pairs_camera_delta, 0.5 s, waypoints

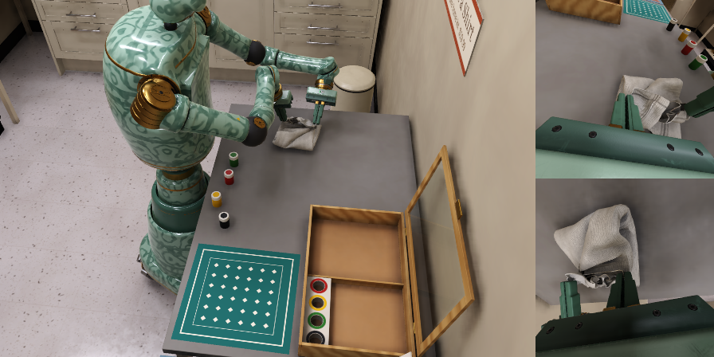R 58 -231 1869, 29 56 78, -93 -2 36, 2. L 182 -215 1856, -21 97 -13, -96 -19 19, 2. Base. Camera 1261, -1 -69 -72

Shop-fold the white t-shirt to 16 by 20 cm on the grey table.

R: position x=+2 y=+4 z=+13 rotation rx=-0.4 ry=+0.3 rz=+0.8 grip=+1 | L: position x=+2 y=+4 z=+12 rotation rx=-0.7 ry=+0.2 rz=+0.3 grip=-1
